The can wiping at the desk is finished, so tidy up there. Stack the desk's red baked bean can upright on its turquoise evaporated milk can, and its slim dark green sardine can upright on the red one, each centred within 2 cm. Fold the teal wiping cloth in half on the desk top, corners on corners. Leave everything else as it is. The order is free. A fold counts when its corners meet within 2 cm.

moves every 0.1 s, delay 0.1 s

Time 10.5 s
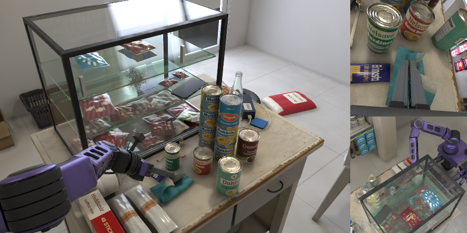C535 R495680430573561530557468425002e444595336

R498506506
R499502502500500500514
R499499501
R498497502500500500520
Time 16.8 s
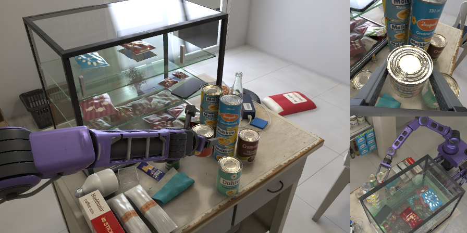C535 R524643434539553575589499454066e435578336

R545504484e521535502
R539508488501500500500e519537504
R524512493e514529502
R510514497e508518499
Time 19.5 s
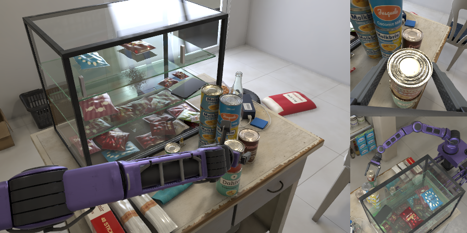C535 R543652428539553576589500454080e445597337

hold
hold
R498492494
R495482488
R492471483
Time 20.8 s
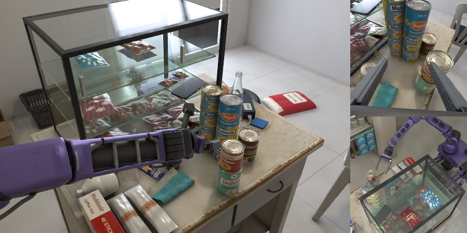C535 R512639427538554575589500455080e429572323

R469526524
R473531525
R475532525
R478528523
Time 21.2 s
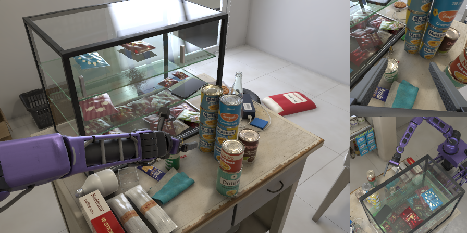C535 R501650436537555575589500455080e432575327

R481524519499500500500
R487518513
R491512509
R496505505
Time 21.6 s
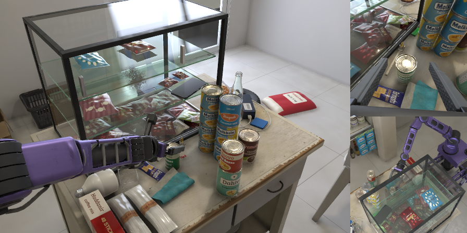C535 R494660444537556574589500455080e435578330

R498501502
hold
hold
R502509503
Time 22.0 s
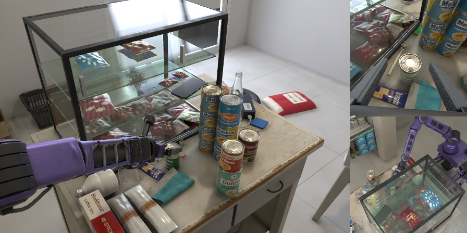C535 R493661445537555574589500455080e435578331

R505518506500499500500
R507524509
R506525510
R507523512
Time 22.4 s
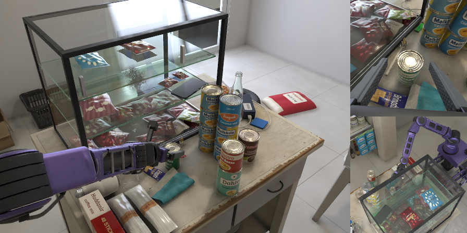C535 R495670448537556575590500456080e440587334

R507518513
R506513512
R504509509
R503505505
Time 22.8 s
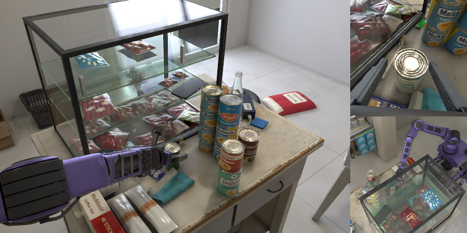C535 R498676453536556575590500456080e443593339

hold
R500500500
R500500500500500501460
R500500500500500501460
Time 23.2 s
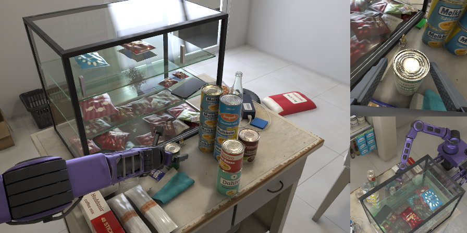C535 R498677454536556575590500456073e443594339

R500500500500500500460
R500500500500500500460
R500500500500500500460
R500500500500500500490
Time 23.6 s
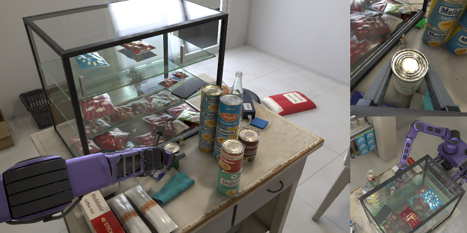C535 R498677454536556575590500456052e443593339

R500500500500500500490
R500500500500500500490
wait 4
R500488499
R501475499500500499500
R505463496
R511458493
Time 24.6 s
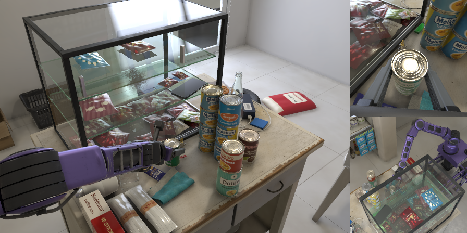C535 R499667453537556575590500456052e440586339

R520456488
R526459485
R529461484
R529461483e492488500
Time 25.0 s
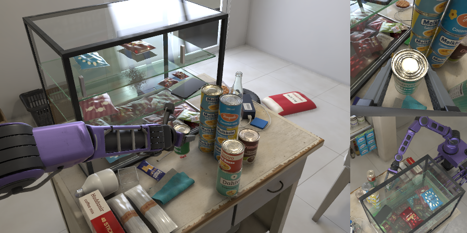C535 R511647446536556575590500456052e434576340

R529461483e494492499
R530460482e498497497
R529460483e502503495
R530462483e506509494
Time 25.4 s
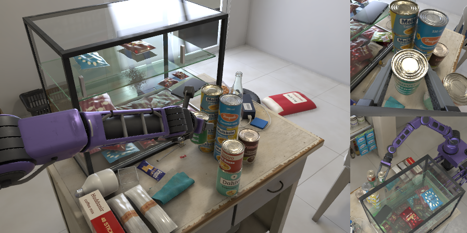C535 R522632439536556575590500456052e433574338

R533468481e511516496
R536476479e514521500
R535492479e516527502
R530506483e516529503
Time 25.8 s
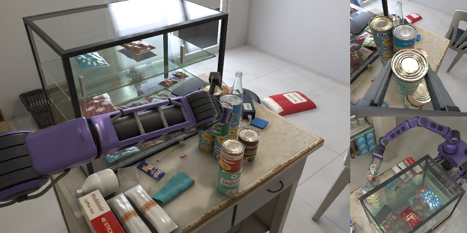C535 R537622430536556575590500456052e438583338

R519513490
R508513496
R502508499
hold
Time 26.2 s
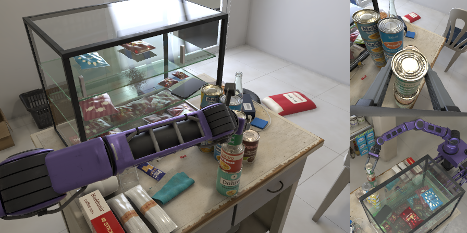C535 R543627428537556575590500456052e442590339

hold
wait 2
R500502500
R500504500
R501506500
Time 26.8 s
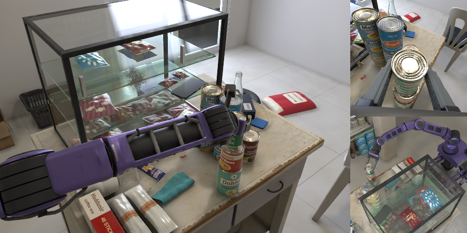C535 R543628428537556575590500456052e442590338

R500505500
R500505500
R500505499
R500506499
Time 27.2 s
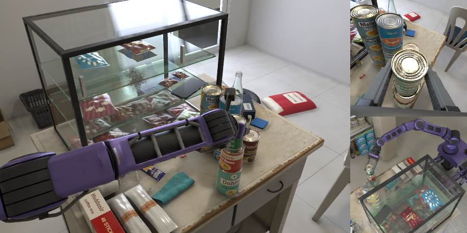C535 R543630428537556575590500456052e442591338

R500506500
R500505500
R500505500
R500500500
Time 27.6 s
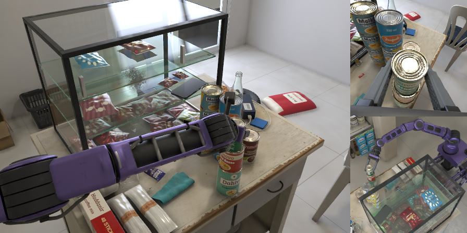C535 R543632428537555575590500456052e443592338

hold
hold
hold
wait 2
R500500500500500500528
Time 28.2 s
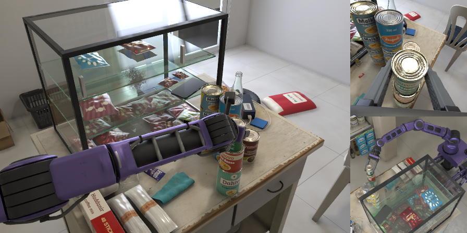C535 R543632428537556575590500456052e443592338

hold
hold
hold
hold
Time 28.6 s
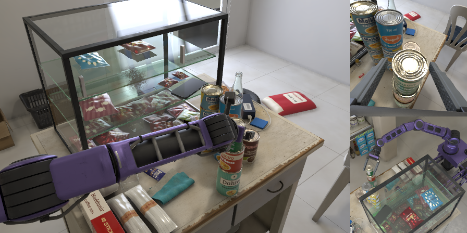C535 R543632428537556575590500456080e443592338

hold
R497490494
R493479488
R489469481
R486467477500500500482
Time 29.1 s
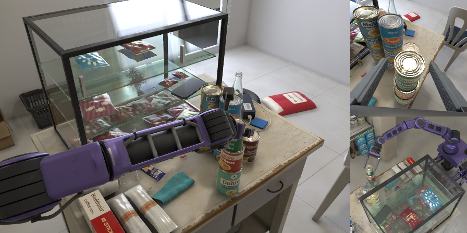C535 R539622421537555575590500456080e440586333

R477479471499501500500
R467497468498502501462
R462510469498502501500
R461518473498502501481
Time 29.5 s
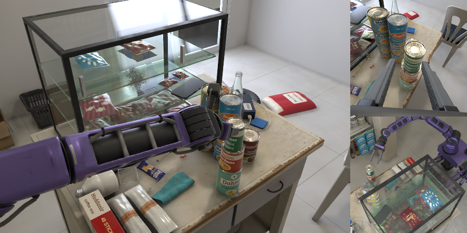C535 R527621409539557572589499453041e428573318

R462527485498503501500
R465534498497503501500
R471538513497503502500
R477539522498504502500
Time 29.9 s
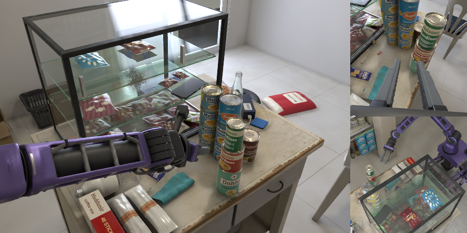C535 R512634408541560568586498449031e421567313

R479540527498504501500
R480539528497503501500
R481539529497503501500
R481539529497503501500
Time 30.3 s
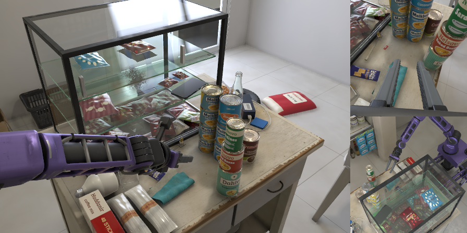C535 R503652420544563564583498445031e424566325

R481539528498503501500
R482538528498504501500
R483535525497504500500
R485529522498503500500
